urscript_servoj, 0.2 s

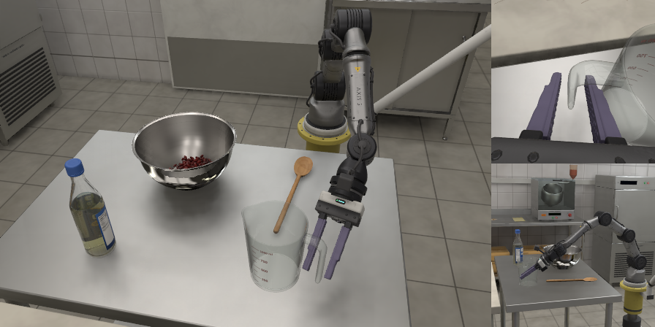R joints -9 29 20 79 -82 21 -82, 669 23 82, 76 -24 -61, -30 -95 0, 31. Camera 1190 17 704, -78 -19 -60, -21 98 -3
servoj([-0.1624, 0.5038, 0.3494, 1.3726, -1.4272, 0.3700, -1.4296])
rq_move(157)

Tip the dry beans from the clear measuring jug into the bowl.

servoj([-0.1623, 0.5005, 0.3498, 1.3733, -1.4265, 0.3681, -1.4276])
